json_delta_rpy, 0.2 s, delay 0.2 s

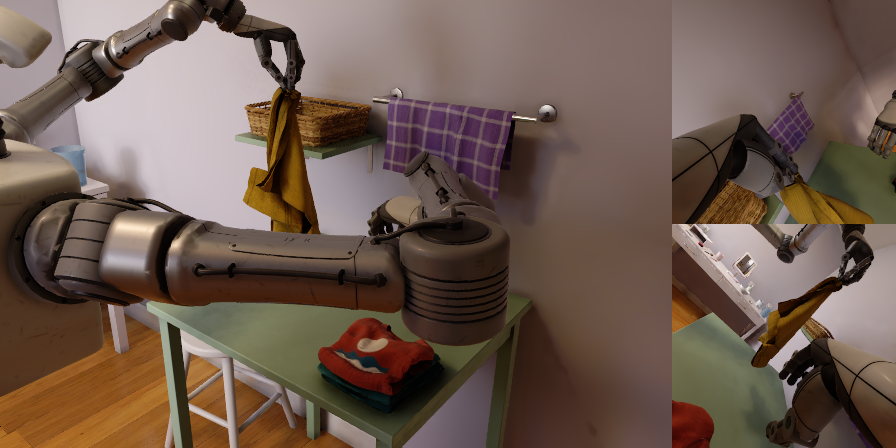R 616 -273 233, 34 34 -88, 15 90 41, 59, tips 13 13 134, 25 88 135, 7 89 135, -11 89 132. L 622 -4 513, 22 -14 -97, -82 52 -26, 0, tips 18 -46 134, 27 -54 136, 6 -58 136, -11 -51 132. Base. Camera -204 -814 662, 72 59 -36, 64 -77 0

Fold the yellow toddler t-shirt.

{"right": {"position": {"x": -10.1, "y": 1.8, "z": 4.1}, "rotation": {"roll": -2.1, "pitch": -3.0, "yaw": -0.5}}, "left": {"position": {"x": 8.2, "y": -2.6, "z": 0.3}, "rotation": {"roll": 0.2, "pitch": -0.3, "yaw": 5.6}, "thumb": {"thumb_x": 0.2, "thumb_y": -1.0, "thumb_z": 0.6}}}
